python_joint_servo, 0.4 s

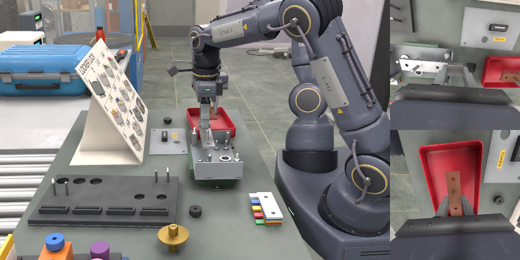R joints 25 3 8 115 -23 58 -99, 340 -348 57, 0 0 -100, 100 7 0, 30. L joints -45 42 6 82 -17 73 55, 385 -114 108, 0 0 -100, -3 -100 0, 37. Torso joints 442. Base. Camera 515 888 505, -10 -92 -39, -100 10 2
right.servo_j([0.431, 0.050, 0.137, 2.015, -0.408, 1.011, -1.723])
right.gripper.move(0.030)
left.servo_j([-0.777, 0.733, 0.103, 1.423, -0.304, 1.272, 0.965])
left.gripper.move(0.037)
torso.move(0.442)
base.move(0.000, 0.000, 0.000)

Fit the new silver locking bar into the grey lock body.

right.servo_j([0.430, 0.048, 0.138, 2.015, -0.410, 1.013, -1.721])
right.gripper.move(0.000)
left.servo_j([-0.775, 0.746, 0.098, 1.439, -0.309, 1.247, 0.969])
left.gripper.move(0.001)
